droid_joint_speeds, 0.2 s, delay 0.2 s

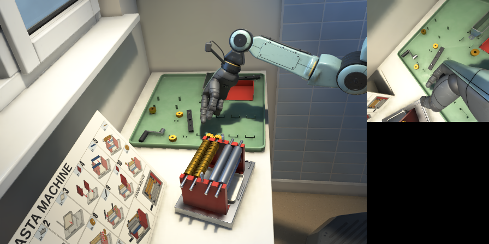R joints -30 19 89 27 -90 67, 497 419 103, -50 71 -50, 68 -5 -73, 15, tips 20 32 149, 20 81 150, 8 52 89, -13 48 80. Torso joints 689. Base. Camera -211 913 720, 70 -40 -59, -56 -82 -11

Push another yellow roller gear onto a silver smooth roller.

[-0.20, 0.36, -0.42, -0.93, 0.12, -0.31, 0.87, 0.000, 0.000, 0.000, 0.000, 0.000, 0.000, 0.000, 0.000, 0.000, 0.000, 0.000, 0.000, 0.000, 0.000, 0.000, 0.00]
